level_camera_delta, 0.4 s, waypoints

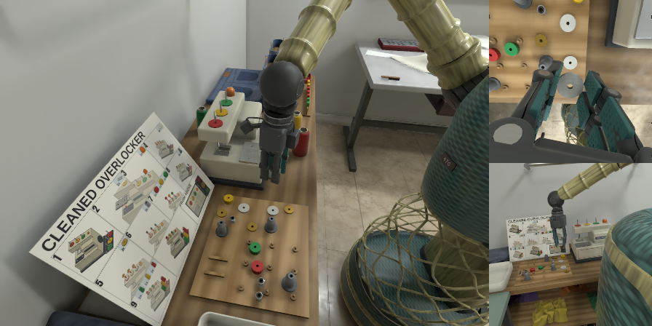R 74 454 484, 1 100 -1, 45 0 89, 31. Base. Camera 617, 0 66 75, 100 0 0

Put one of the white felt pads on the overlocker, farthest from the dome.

R410426598500500500497
